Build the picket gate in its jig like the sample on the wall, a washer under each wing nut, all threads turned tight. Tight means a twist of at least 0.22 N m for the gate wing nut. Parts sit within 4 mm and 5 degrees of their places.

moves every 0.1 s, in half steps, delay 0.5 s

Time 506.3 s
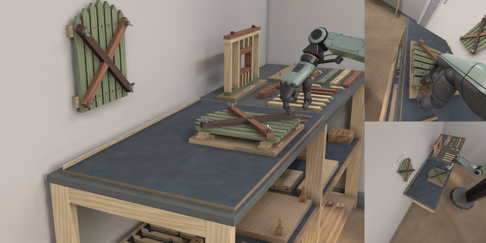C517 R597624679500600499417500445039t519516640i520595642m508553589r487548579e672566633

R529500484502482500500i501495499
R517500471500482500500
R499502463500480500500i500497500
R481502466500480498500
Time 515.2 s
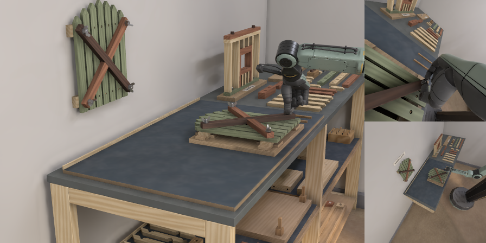C517 R592628676499600500557500582006t522538629i524574630m508552590r487548580e662566619

R502492501500428500500
R502490501500416500500
R502490501500416500500t500500499
R502490501500418502500t499499500
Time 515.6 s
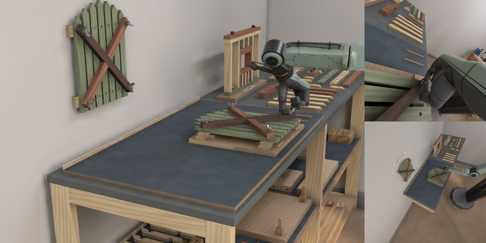C517 R592628676500600500577500564006t521538629i524574631m508552590r487548580e651561623

R500490502500422502500
R500492502500428502500
R499492502500434502500
R499494502500438502500
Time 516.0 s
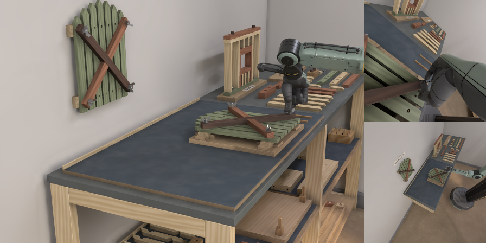C517 R592626677501600500536500593004t523540629i524574631m508552590r487548580e663566618

R499496502500442502500
R500496500500446502500
R500496500500446502500
R500498502500446502500
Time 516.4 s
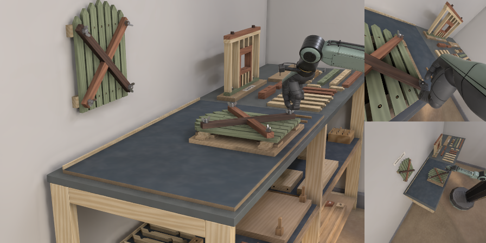C517 R592624677501600500480501598005t522539629i524574631m508552590r487548580e679570614

R499500502500448502500
R499500502500448500500
R498500500500446500500
R498500500498446500500
